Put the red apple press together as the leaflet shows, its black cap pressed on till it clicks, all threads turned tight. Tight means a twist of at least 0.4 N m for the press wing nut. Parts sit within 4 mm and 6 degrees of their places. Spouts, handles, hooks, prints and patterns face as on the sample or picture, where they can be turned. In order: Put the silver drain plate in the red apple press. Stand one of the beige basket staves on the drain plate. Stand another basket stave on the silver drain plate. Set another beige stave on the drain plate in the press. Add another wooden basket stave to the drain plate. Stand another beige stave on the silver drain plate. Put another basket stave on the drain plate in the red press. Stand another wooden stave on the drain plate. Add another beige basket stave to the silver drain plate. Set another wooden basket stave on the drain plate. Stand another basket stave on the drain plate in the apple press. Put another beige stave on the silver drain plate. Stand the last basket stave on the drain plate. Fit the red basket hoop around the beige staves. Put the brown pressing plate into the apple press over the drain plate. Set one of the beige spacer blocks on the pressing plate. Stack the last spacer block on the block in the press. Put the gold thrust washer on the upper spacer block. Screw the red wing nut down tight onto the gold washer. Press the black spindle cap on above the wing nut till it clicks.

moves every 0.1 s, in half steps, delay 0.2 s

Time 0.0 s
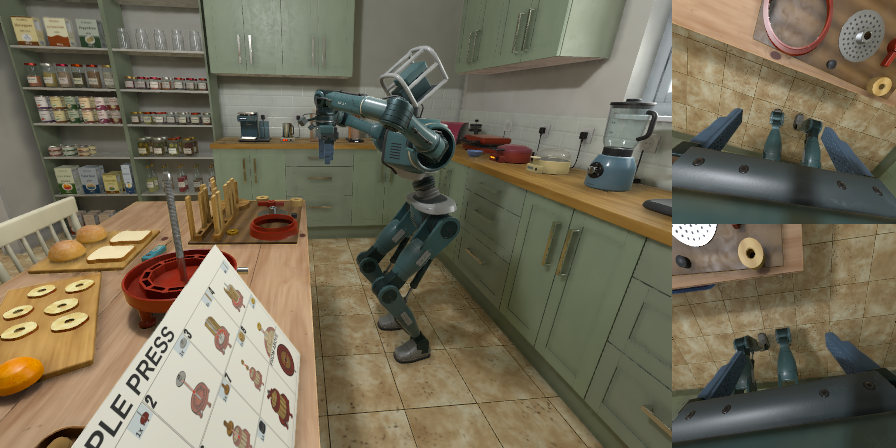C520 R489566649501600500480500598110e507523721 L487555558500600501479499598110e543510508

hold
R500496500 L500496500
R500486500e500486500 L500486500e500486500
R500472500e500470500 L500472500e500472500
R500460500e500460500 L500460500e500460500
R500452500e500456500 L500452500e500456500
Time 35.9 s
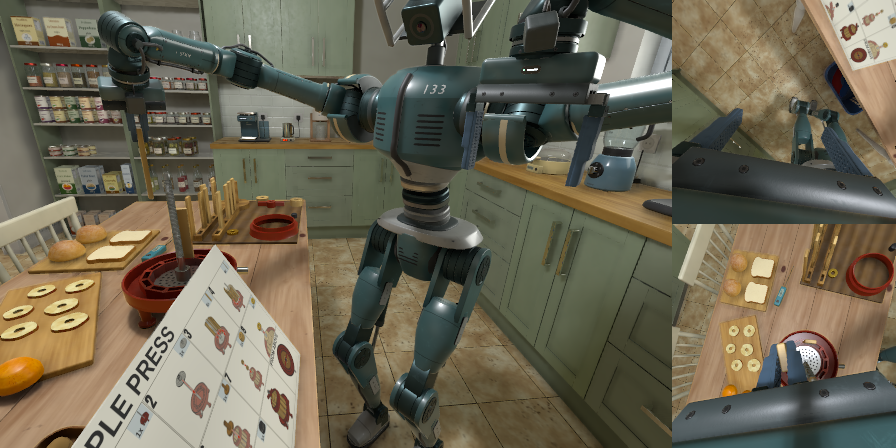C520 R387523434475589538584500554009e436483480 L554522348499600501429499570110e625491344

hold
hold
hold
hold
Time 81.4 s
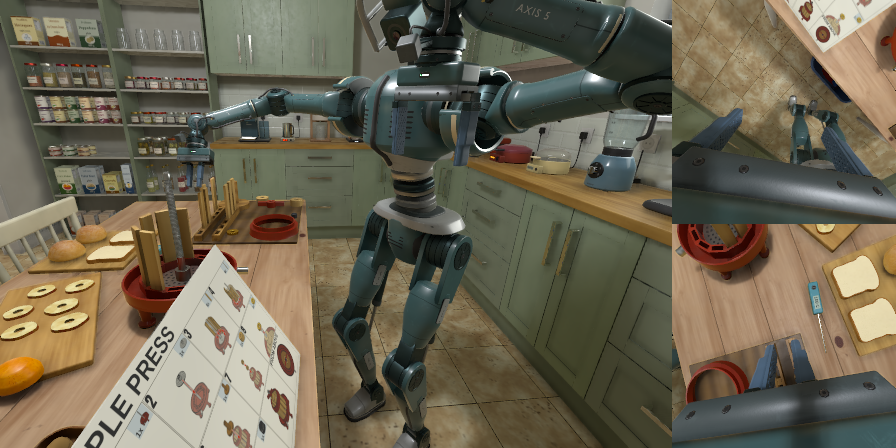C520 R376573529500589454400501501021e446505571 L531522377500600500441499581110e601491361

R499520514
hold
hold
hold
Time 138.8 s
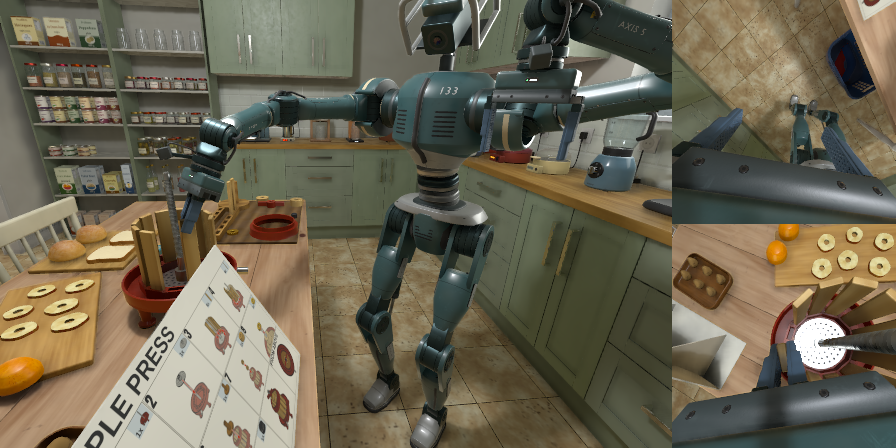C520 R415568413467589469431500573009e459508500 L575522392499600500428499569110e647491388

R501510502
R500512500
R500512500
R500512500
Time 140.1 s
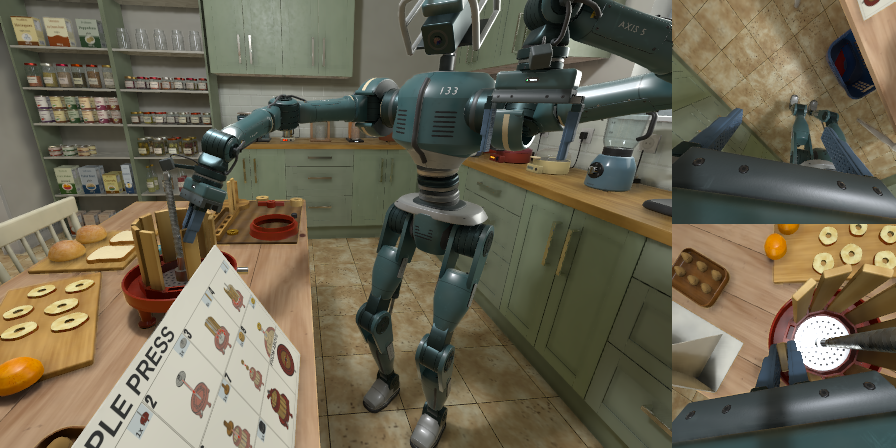C520 R415574413467589469431500573020e459511499 L575522392499600500428499569110e647491388

R500484500
R498458501
R498426504
R497402506500504500500
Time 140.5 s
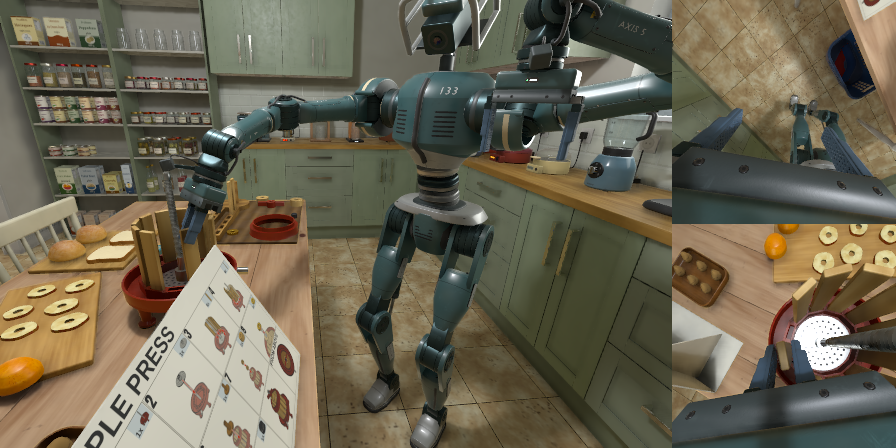C520 R415570413467589469432500573021e459509500 L575522392500600500428499569110e647491388

R494384517500508500500
R491376536502514499500
R483386558502524499500e493434543
R477414583500534500500
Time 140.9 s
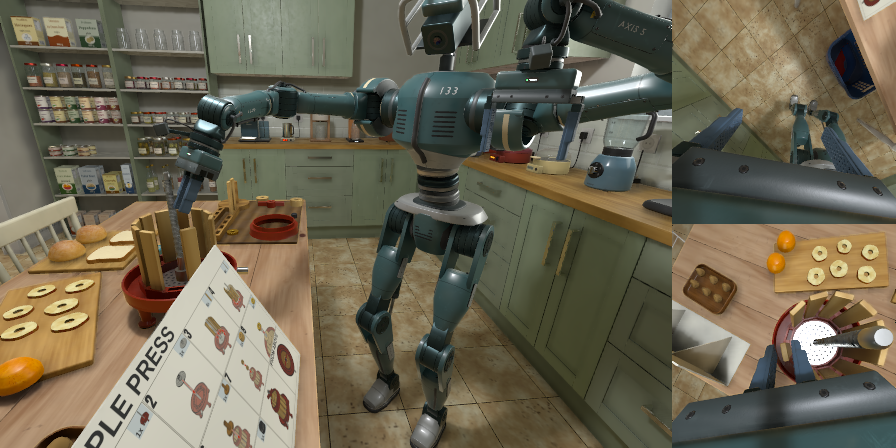C520 R414550416466589470434500576021e457497505 L575522392499600500428499569110e647491388

R473458604500544500500
R468508620500550500500
R466542629500552500500
R467552630500552500500
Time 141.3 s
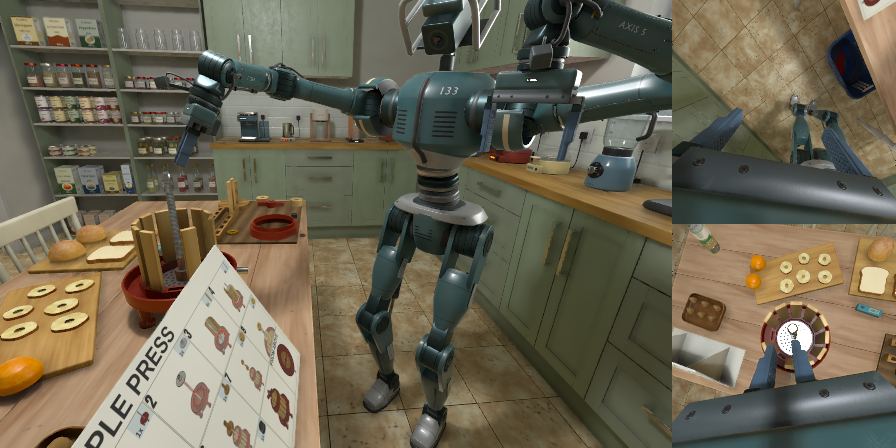C520 R408536439458589483462500593021e454490520 L576522392499600500428499569110e647491388

R470552631499554498500
R470552631499556498500
R470552631502556499500
R472552630502556499500
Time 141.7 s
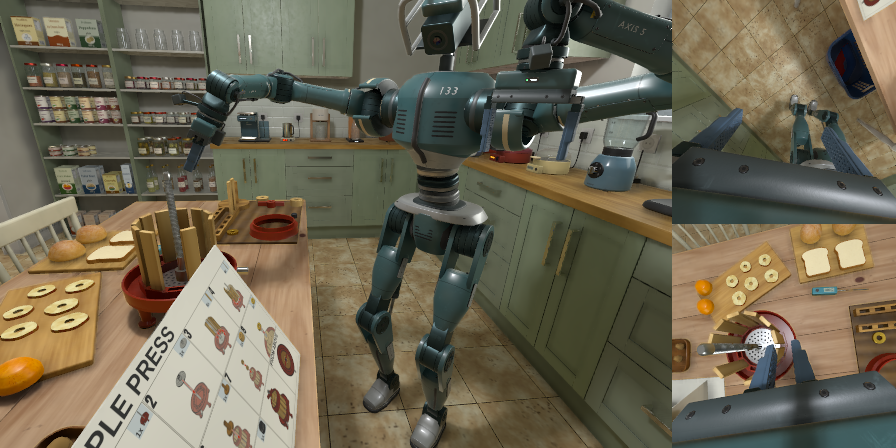C520 R402546463455589498496501600021e451494538 L575522392499600500428499569110e647491388

R472552630500556500500e506516557
R472550630500554500500
R472546623500550500500
R478542608500544500500
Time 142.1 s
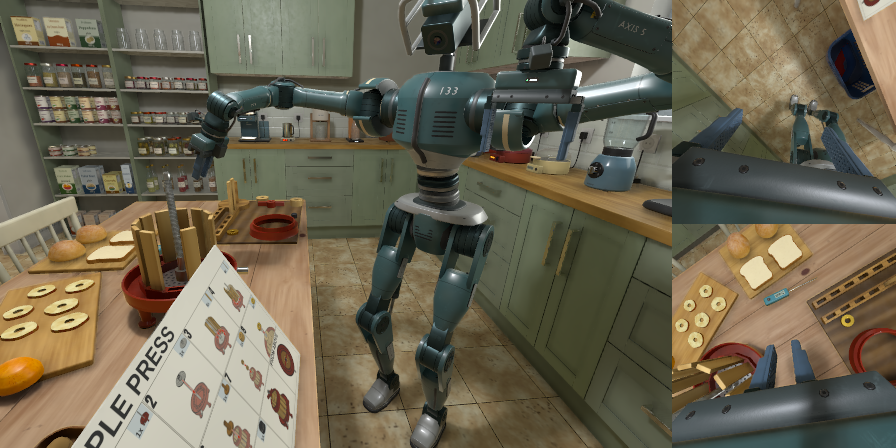C520 R396557491458589517537500593021e452498551 L575522392499600500428499569110e647491388

R483532582500534500500
R489520553500522500500
R494510525500510500500
R498502508
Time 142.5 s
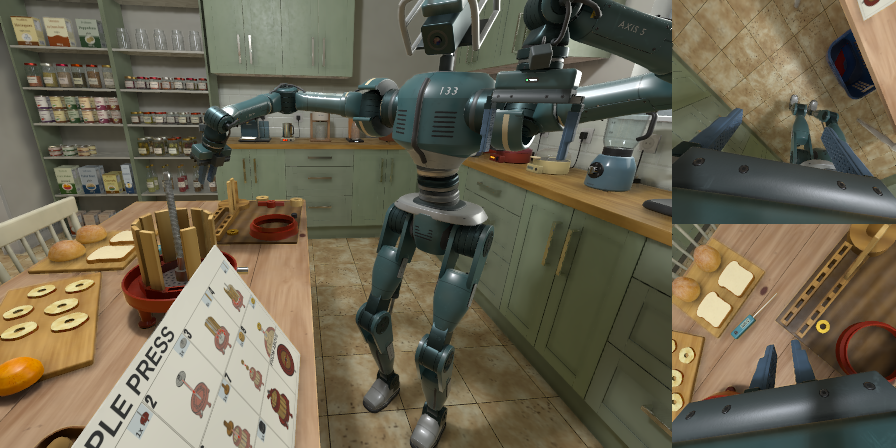C520 R391565512465589528563500578021e454501557 L575522392499600500428499569110e647491388

hold
hold
R500500500
B503501496
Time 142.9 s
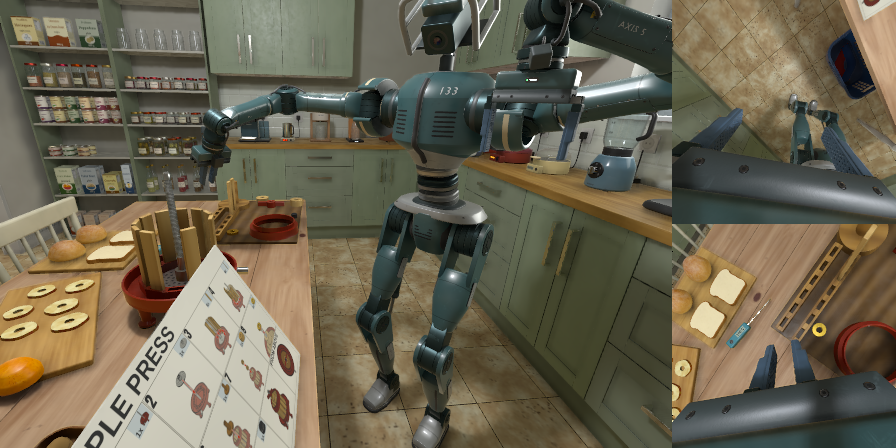C520 R391565514465589529565500576021e454501558 L575522392499600500428499569110e647491388

B512503484
B525506467
B537509451
B545511440
B549512434
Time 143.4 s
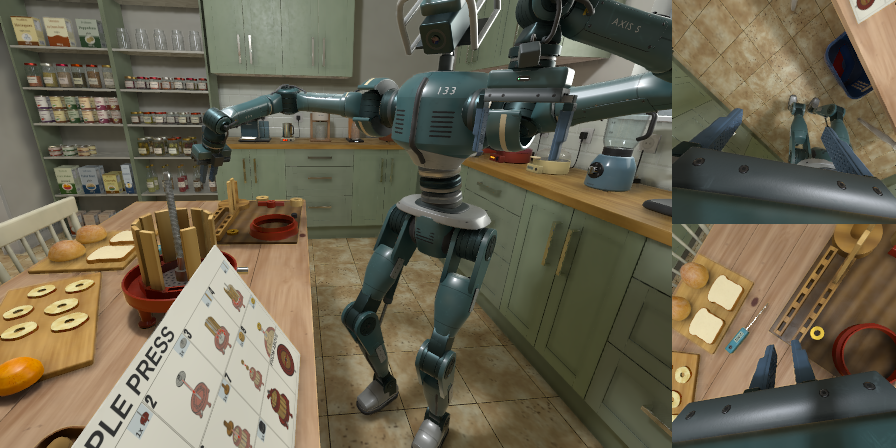C520 R388565521467589531569500572021e454501560 L565522386499600500432499574110e632491375

B550512434
B546511439
B538510448
B527507462
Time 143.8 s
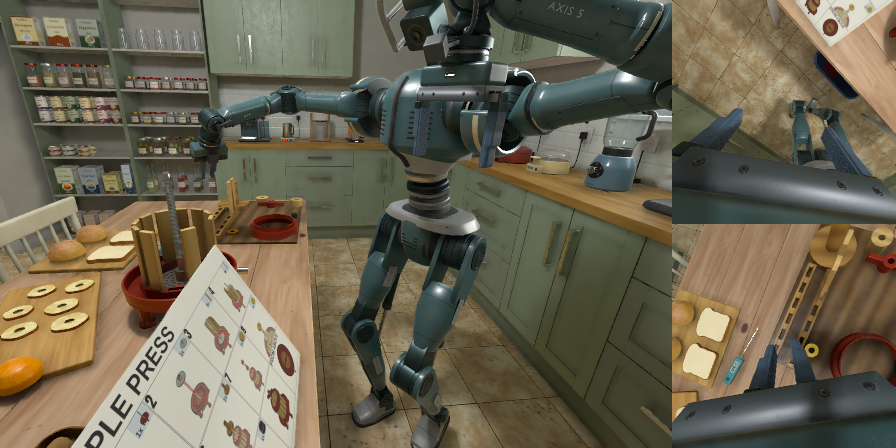C520 R383565539474589537582500557021e456501565 L530522372500600501448499585110e595491348

B515504479
R503498501
hold
hold
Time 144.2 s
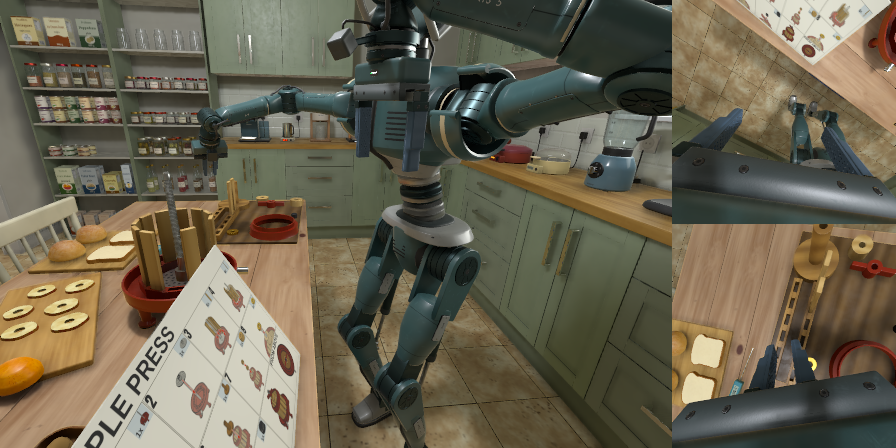C520 R382566548478589539587500549021e457501566 L512522368500600501456499590110e578491340

hold
hold
hold
hold
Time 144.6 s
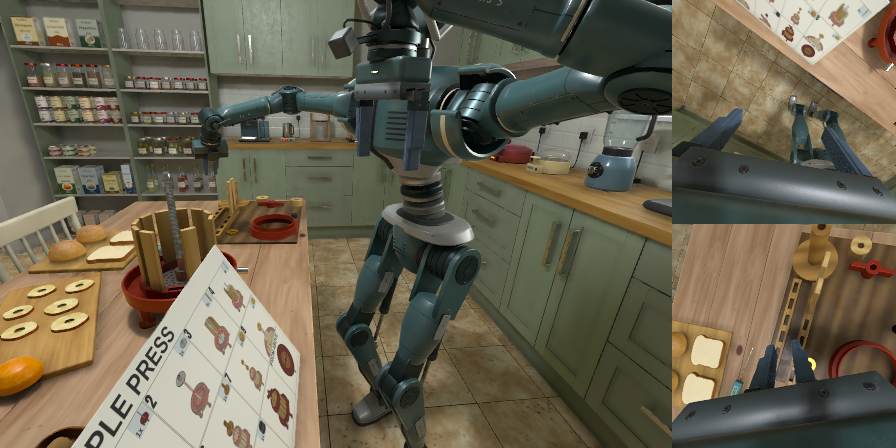C520 R382565548478589539587500549021e457501567 L513522369500600501456499590110e579491341

R503504521500508500500
R507510544500518500500
R512518572500528500500
R513522590500536500500
